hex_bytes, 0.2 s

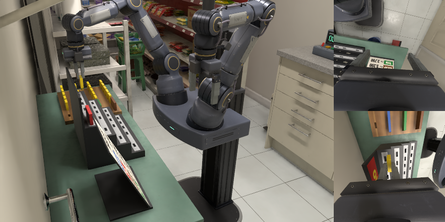R -373 460 1255, 0 100 1, 92 -1 39, 11. L 117 393 911, 0 100 0, 49 0 -87, 110. Base. Camera 724, 0 45 89, 100 0 0

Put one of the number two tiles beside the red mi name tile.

5A47C27E7800800800FFF7FD804802800800800000800800800
